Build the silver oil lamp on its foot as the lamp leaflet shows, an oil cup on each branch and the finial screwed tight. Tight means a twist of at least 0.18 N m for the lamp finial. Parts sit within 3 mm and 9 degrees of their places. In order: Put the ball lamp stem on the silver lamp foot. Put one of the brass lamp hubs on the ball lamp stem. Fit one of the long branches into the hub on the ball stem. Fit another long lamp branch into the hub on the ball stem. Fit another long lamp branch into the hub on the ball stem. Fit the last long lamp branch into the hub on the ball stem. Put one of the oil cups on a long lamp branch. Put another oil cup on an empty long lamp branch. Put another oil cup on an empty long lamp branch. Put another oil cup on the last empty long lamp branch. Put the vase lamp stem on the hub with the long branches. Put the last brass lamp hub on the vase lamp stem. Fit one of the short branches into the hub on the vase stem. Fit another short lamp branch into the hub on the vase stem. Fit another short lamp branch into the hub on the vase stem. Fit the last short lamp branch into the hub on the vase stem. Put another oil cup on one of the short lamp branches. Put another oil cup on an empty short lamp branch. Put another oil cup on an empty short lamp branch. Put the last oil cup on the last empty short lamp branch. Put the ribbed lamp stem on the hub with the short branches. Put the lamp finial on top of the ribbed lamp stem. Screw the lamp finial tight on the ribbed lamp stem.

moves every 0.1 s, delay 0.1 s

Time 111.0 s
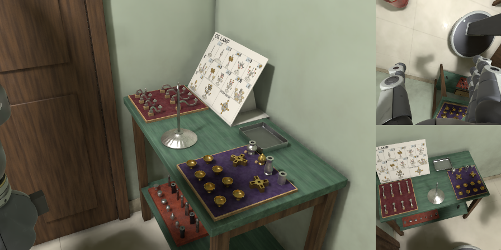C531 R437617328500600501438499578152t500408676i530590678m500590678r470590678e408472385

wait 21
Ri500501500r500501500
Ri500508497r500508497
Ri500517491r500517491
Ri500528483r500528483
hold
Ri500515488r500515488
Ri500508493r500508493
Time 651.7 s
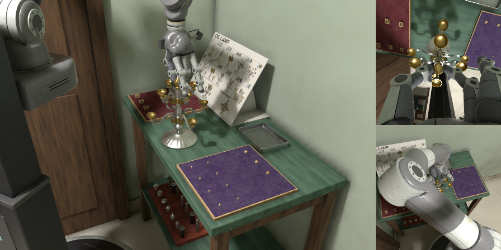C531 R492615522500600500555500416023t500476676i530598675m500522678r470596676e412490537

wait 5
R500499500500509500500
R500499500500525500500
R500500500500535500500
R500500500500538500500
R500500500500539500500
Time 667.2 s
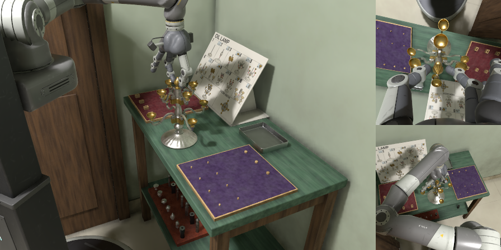C531 R491615521502600500445501584034t500470676i530621660m500528679r470622660e400550561

hold
hold
hold
hold
Rt500505500m500494500
hold
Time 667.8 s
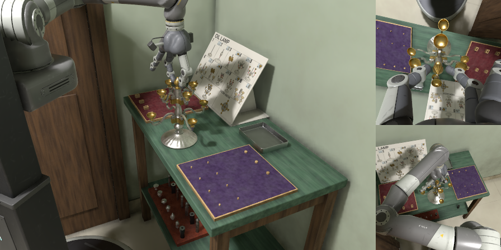C531 R491615521502600500445501584034t500471676i530625657m500528679r470624657e400550561

Rt500505500m500494500
Rt500505500m500494500
Rt500501500m500497499
Rt500504498i500498501m500493497r500497503
Rt500506498i500493506m500490496r500493506
Rt500506498i500493506r500493506
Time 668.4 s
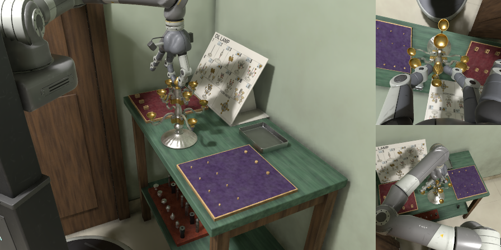C531 R491615521502600500445501584024t500475676i530624658m500522679r470624657e400550561

Rt500506498i500492506m500490497r500492506
Ri500492506r500492506
Ri500492506r500492506
Ri500492505r500492505
Ri500492505r500492505
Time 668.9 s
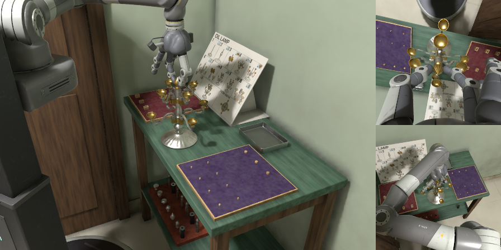C531 R491616521502600500445501584023t500475676i530612667m500521678r470612667e400550561

Ri500494504r500492505
Ri500494504r500492505
hold
Ri500499500
hold
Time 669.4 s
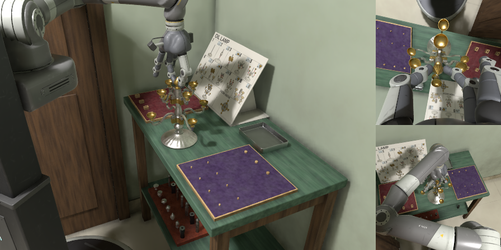C531 R491616521502600500445501584023t500475676i530602674m500521678r470600674e400550561

Ri500501499
Ri500497501
hold
Ri500496502
Ri500496502
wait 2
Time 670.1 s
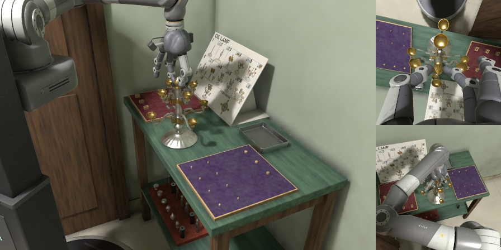C531 R491616521502600500445501584023t500475676i530597675m500521678r470599675e400550561

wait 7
Rt500503499m500495498
Rt500501500m500499500
Rt500498500m500501500
Rt500497500m500503500
Rt500496500m500503500
Rm500503500
Rt500499500i500512494m500503500r500511494
Ri500517490r500518488
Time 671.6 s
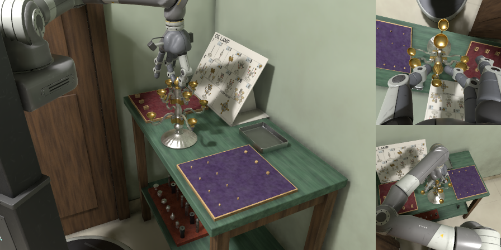C531 R491615521502600500445501584031t500471676i530595676m500525679r470599675e400550561

Ri500520487m500501500r500517488
Ri500515490r500508494
Ri500512491r500507495
Ri500507494
Ri500504496r500505496
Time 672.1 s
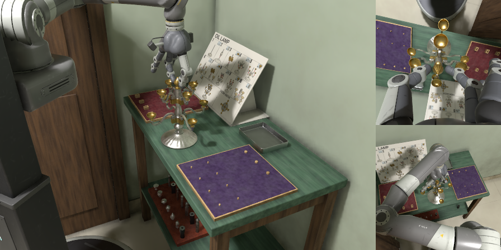C531 R491615521502600500445501584033t500471676i530621660m500527679r470617664e400550561

Rr500505496
Ri500502498r500505496
Rr500505495
hold
Rr500504496
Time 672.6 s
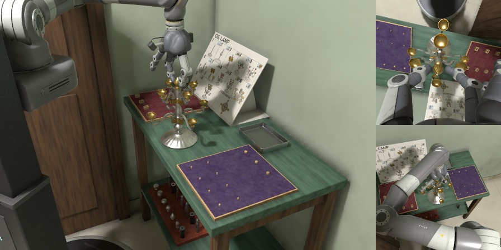C531 R491615521502600500445501584033t500471676i530624657m500527679r470620661e400550561

hold
hold
R500500500500494500500
R500500500500483500500
R500500500500475500500r500505496
R500500500499473500500
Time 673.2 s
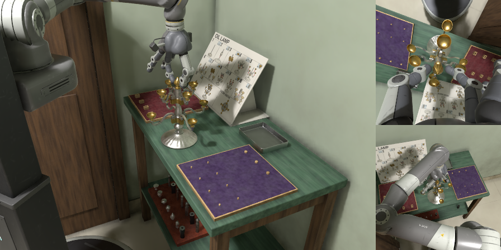C531 R491616521502600500428501569033t500471676i530624657m500527679r470622660e400545561

R500500500499472500500r500503497
R500500500499473500500
R500499499499473500500
R500499500499473500500
R500500500499474500500
